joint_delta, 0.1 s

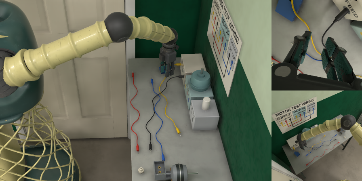R joints 114 0 39 76 -47 -53 27, 845 81 91, 1 0 -100, 38 -92 1, 36. Torso joints 696. Camera 457 -1335 1323, 11 72 -69, 99 -15 0

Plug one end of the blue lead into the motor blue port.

R505516515537470507391500
